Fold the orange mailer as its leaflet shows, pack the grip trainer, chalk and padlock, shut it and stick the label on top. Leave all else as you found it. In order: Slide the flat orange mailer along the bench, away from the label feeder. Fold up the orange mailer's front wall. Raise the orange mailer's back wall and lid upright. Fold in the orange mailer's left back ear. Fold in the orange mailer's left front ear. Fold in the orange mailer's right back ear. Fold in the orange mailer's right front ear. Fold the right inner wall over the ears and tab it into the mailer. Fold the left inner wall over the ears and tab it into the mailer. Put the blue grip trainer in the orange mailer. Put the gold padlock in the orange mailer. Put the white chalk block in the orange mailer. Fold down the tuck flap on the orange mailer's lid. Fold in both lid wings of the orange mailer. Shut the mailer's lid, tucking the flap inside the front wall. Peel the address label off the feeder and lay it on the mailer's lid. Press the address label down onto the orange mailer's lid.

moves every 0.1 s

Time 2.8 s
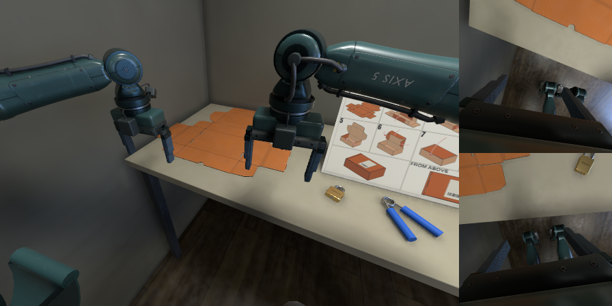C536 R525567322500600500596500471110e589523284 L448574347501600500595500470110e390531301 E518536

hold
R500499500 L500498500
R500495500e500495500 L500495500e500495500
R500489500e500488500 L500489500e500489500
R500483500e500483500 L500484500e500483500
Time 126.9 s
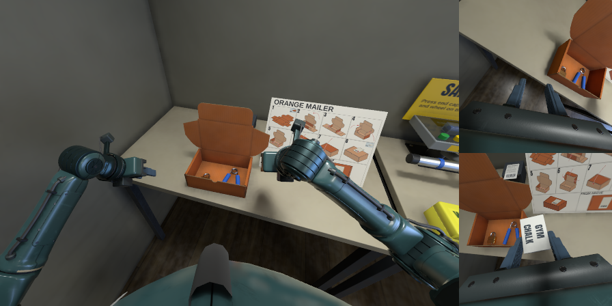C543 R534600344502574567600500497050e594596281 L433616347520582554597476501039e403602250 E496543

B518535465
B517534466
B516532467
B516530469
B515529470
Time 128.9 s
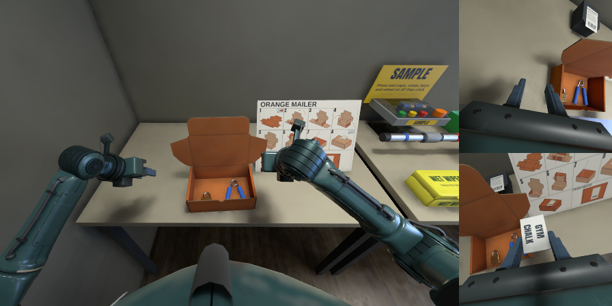C543 R534600344502574567600500497050e593596281 L433616347520582554597476500039e401602252 E496543

hold
hold
hold
R487506503499499500500
R472512506498498500500
R459517510496497500500
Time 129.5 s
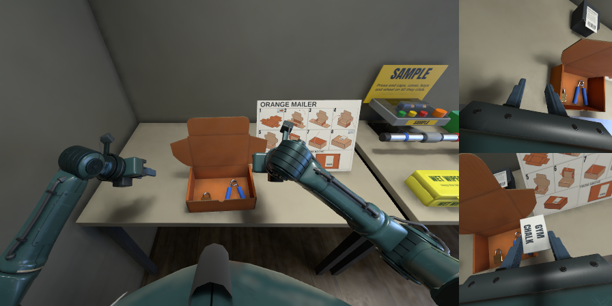C543 R526604346501576565600500499050e588598283 L433616347520582554597476501039e401602252 E496543

R452520511495497500500
R449522512496496500500
R447522512496496500500
R448523512496496500500e459498513
R450524512496496501500
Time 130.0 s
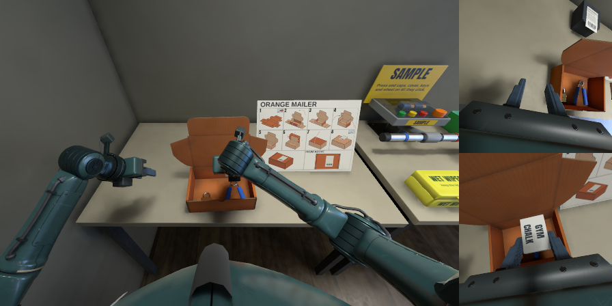C543 R500616352497581559600500505050e567599290 L433616347520582554597476501039e401602252 E496543

R458529511497497501500
R466533511498498501500
R478537509
R486541508
R494541505
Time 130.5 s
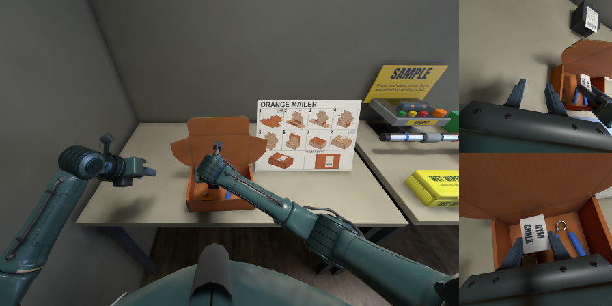C543 R486634357495583556600501508050e553600290 L433616347520582554597476501039e401602252 E496543

R498538504
R501531504
R500523504e499500499
R500516503
R500511502
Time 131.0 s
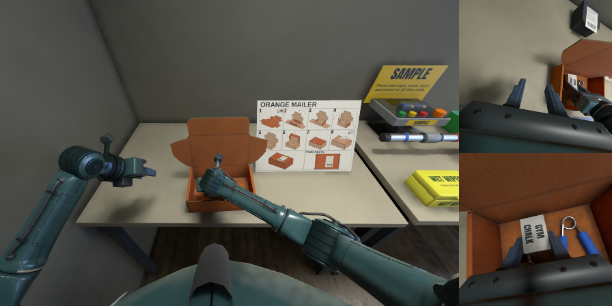C543 R486647359495582556600501508050e552601288 L433616347520582554597476500039e401602252 E496543

R500509500
R500508500
R500505500
R500504500499500500509
hold
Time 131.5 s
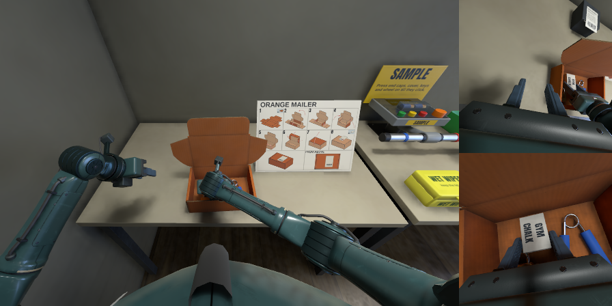C543 R485650359495583556600501507059e551602287 L433616347520582554597476500039e401602252 E496543

hold
hold
hold
hold
R501486500 L507494502497509503496
R501470500 L514489504494519506500
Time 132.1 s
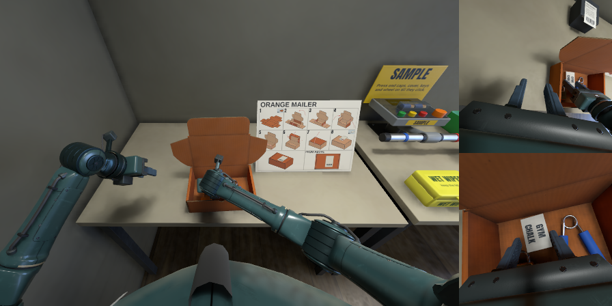C543 R486646359495583556600501508059e552602287 L435614348522584550597479493036e401602254 E496543

R500454500 L518485505492525507500
R502448500500500500477 L519485504491527508500
R511452499497499505500 L519484505491527508500
R523462499494497510500e529495506 L519484506491528507500
R534473499491496514500e540499500 L516485508493528506500
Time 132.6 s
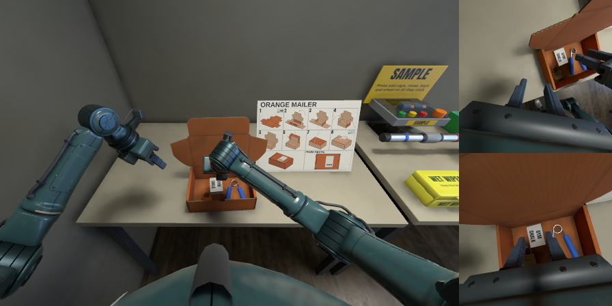C543 R492624358485585551599511510037e559599291 L445606351528593524585487449036e403591274 E496543

R539478499489495517500e544500495 L513486511496529505500
R541480498489494519500 L508489516499529502500
R541480498489494519500 L504491520501529499500
R542480497489494519500 L500494523504529496500
R541479498489494518500 L497496525506529494500
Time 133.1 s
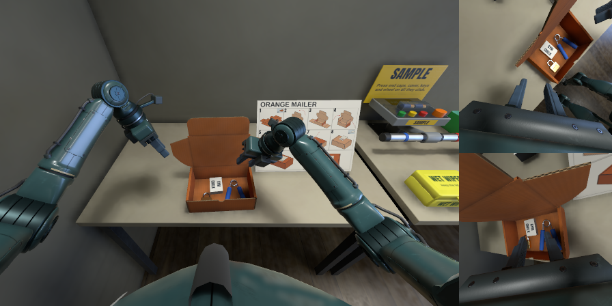C543 R514612357453583531588545515036e580598287 L448601360537593508548488413036e408579288 E496543

R541478497488494519500 L495498527507528493500
R540478498487495519500 L494498527507527492500
R533480500483499518500 L494498525507526493500
R524482503479502517500 L494498523507523494500
R513485506476505515500 L496499514504515496500
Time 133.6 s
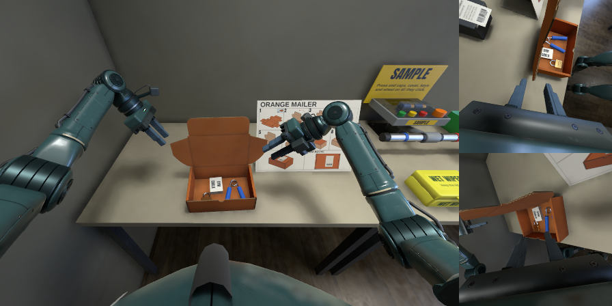C543 R531602358427568506568573498036e589594287 L445600373550586498503496400035e416566299 E496543

R504489508474507513500
R498491509474508511500
R496492509474508510500
R496492510473509510500
R496492511472509510500
